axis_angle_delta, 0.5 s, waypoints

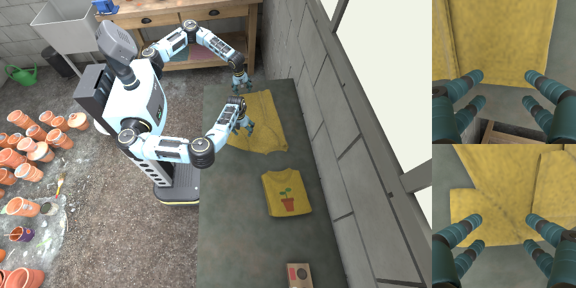R 509 -23 873, 16 -2 -99, 95 -28 16, 51, tips 19 -33 131, 19 33 131, -19 33 131, -19 -33 131. L 521 267 875, 15 2 -99, -98 -12 -15, 48, tips 19 32 131, 19 -32 131, -19 -32 131, -19 32 131. Base. Camera 471 -634 1805, -10 50 -86, 99 1 -11

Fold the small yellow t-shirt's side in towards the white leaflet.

right position: -6.2 1.1 -0.4; rotation: 0.10 0.63 -0.77 9.6; gripper: 5.1; thumb: 0.0 0.1 0.0; index: 0.0 0.0 0.0; middle: 0.0 0.0 0.0; ring: 0.0 0.0 0.0
left position: -4.3 -0.7 -0.4; rotation: -0.14 0.99 -0.05 5.6; gripper: 4.6; thumb: 0.0 -0.1 0.0; index: 0.0 0.1 0.0; middle: 0.0 0.0 0.0; ring: 0.0 -0.1 0.0
